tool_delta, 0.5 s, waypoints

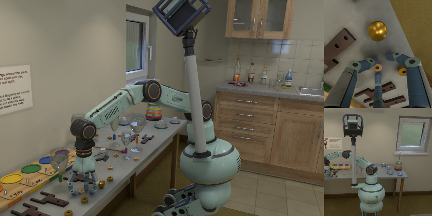R -282 595 982, 0 100 0, 8 0 -100, 37, tips 0 -8 147, 25 14 147, -37 21 147. Base. Camera 611, 1 24 97, 100 -4 0

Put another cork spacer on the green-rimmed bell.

R500500500500500500493t500500499i500500500m510494500 B500500500
